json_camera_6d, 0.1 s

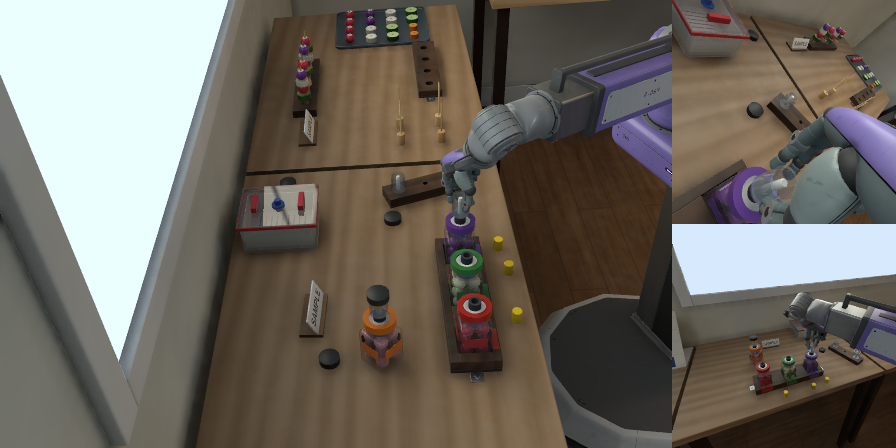R 234 -46 1445, 14 79 59, -40 -51 77, 25, tips 15 23 121, 24 63 122, 6 64 123, -8 29 64, -17 31 56. Base. Camera 1071, -9 -77 -64
{"arm": {"position": [0.234, -0.046, 1.445], "rotation": [-0.908, 0.341, -0.245, -0.396, -0.505, 0.767], "gripper": 0.025, "thumb": [0.015, 0.023, 0.121], "index": [0.024, 0.063, 0.122], "middle": [0.006, 0.064, 0.123], "ring": [-0.008, 0.029, 0.064], "little": [-0.017, 0.031, 0.056]}, "base": [0.000, 0.000, 0.000]}

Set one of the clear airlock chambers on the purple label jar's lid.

{"arm": {"position": [0.234, -0.043, 1.448], "rotation": [-0.908, 0.340, -0.245, -0.396, -0.505, 0.767], "gripper": 0.010, "thumb": [0.016, 0.035, 0.119], "index": [0.023, 0.057, 0.121], "middle": [0.006, 0.058, 0.121], "ring": [-0.008, 0.029, 0.063], "little": [-0.016, 0.031, 0.057]}, "base": [0.000, 0.000, 0.000]}
